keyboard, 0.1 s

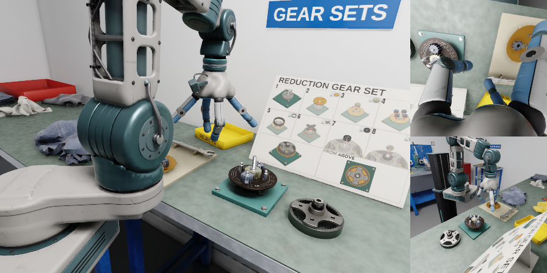R 24 230 643, -1 100 0, -28 -1 96, 42, tips 0 -30 157, 124 0 138, 0 31 157, -124 0 138. Base. Camera 371, 1 36 93, 100 -4 0

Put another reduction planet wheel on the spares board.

> d23 s7 q5
